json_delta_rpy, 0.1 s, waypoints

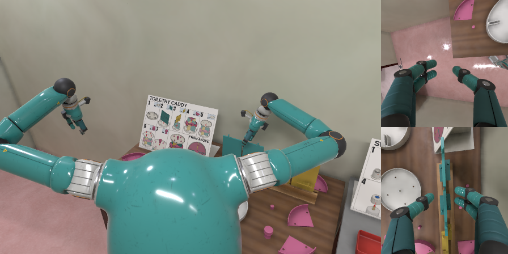R 473 -316 968, 17 30 -94, 85 -52 -1, 40, tips 0 -29 145, 12 28 146, -12 28 146. L 429 407 1099, 33 12 -94, -62 -72 -31, 30, tips 0 24 146, 12 -23 147, -12 -23 147. Base. Camera -600 -54 1753, 84 -1 -55, -3 -100 -3

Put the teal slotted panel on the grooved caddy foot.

{"right": {"position": {"x": 3.5, "y": 5.6, "z": -16.6}, "rotation": {"roll": 0.2, "pitch": 0.3, "yaw": -0.4}, "grip": 0.32, "thumb": {"thumb_x": 0.0, "thumb_y": -0.2, "thumb_z": 0.0}, "index": {"index_x": 0.0, "index_y": 0.3, "index_z": 0.1}, "middle": {"middle_x": 0.0, "middle_y": 0.3, "middle_z": 0.1}}, "left": {"position": {"x": 0.2, "y": -0.5, "z": 0.1}, "thumb": {"thumb_x": 0.0, "thumb_y": -0.5, "thumb_z": 0.1}, "index": {"index_x": 0.0, "index_y": 0.1, "index_z": 0.4}, "middle": {"middle_x": 0.0, "middle_y": 0.1, "middle_z": 0.4}}, "base": {"forward": -0.4, "left": 0.0, "turn_left": 0.0}}
